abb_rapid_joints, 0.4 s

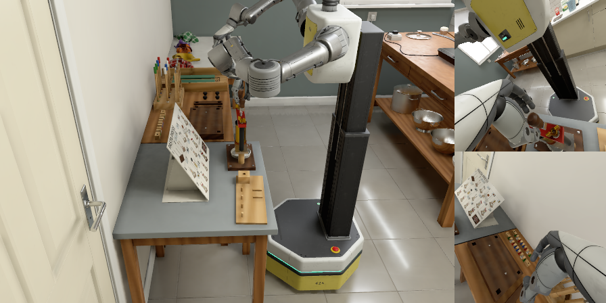R joints -4 105 -11 133 75 -34 26, 496 -421 372, 0 0 -100, 91 42 0, 20, tips 16 26 122, 17 76 123, 7 47 80, -11 43 71. L joints 66 60 -61 128 119 -75 -63, 420 128 337, -2 0 -100, 76 65 -1, 39, tips 14 -23 134, 26 -78 135, 7 -78 135, -11 -43 71. Torso joints 855. Base. Camera 521 1701 1007, -2 -86 -51, -100 3 0
T_ROB_R: MoveAbsJ [-3.6,105.2,-10.7,132.6,75.1,-34.5,26.4], vmax, fine, tool0;
T_ROB_R: g_MoveTo 19.6;
T_ROB_R: Set_thumb [15.6,25.6,122.1];
T_ROB_R: Set_index [17.2,75.6,123.4];
T_ROB_R: Set_middle [6.9,47.3,80.0];
T_ROB_R: Set_ring [-10.6,43.3,71.0];
T_ROB_L: MoveAbsJ [65.6,60.1,-61.0,127.7,119.5,-75.2,-63.4], vmax, fine, tool0;
T_ROB_L: g_MoveTo 38.8;
T_ROB_L: Set_thumb [14.1,-23.2,134.0];
T_ROB_L: Set_index [25.6,-78.2,135.1];
T_ROB_L: Set_middle [6.7,-78.2,135.0];
T_ROB_L: Set_ring [-10.9,-43.3,71.3];
Set_torso [855.0];
Set_base [0.0,0.0,0.0];

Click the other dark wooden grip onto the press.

T_ROB_R: MoveAbsJ [-3.6,105.2,-10.7,132.7,75.0,-34.5,26.6], vmax, fine, tool0;
T_ROB_R: g_MoveTo 40.0;
T_ROB_R: Set_thumb [12.3,10.5,131.1];
T_ROB_R: Set_index [16.5,91.1,132.5];
T_ROB_R: Set_middle [6.9,47.4,79.6];
T_ROB_R: Set_ring [-10.5,43.4,70.6];
T_ROB_L: MoveAbsJ [67.3,66.4,-58.4,129.0,123.6,-73.5,-60.0], vmax, fine, tool0;
T_ROB_L: g_MoveTo 67.6;
T_ROB_L: Set_thumb [11.4,-7.2,134.0];
T_ROB_L: Set_index [25.6,-94.5,135.2];
T_ROB_L: Set_middle [6.8,-94.5,135.1];
T_ROB_L: Set_ring [-10.9,-43.3,71.4];
Set_base [-0.1,0.0,0.0];
